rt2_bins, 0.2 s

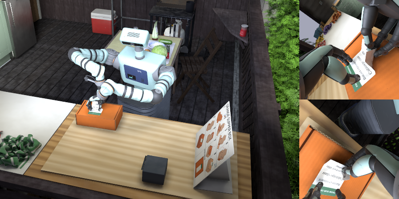R 533 -26 110, 67 20 -71, -74 10 -67, 0, tips 13 34 104, 18 41 105, 3 42 105. L 599 -10 111, 0 0 -100, -30 95 0, 38, tips 12 -15 104, 18 -64 106, 3 -65 106. Base. Camera 1849 991 1263, -74 -38 -56, -48 88 4

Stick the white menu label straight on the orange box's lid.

0 127 128 128 128 128 128 255 128 128 128 127 127 128 128 128 128 117 125 125 128 128 128 136 128 128 128 128 128 128 128 128 128 128 128 128
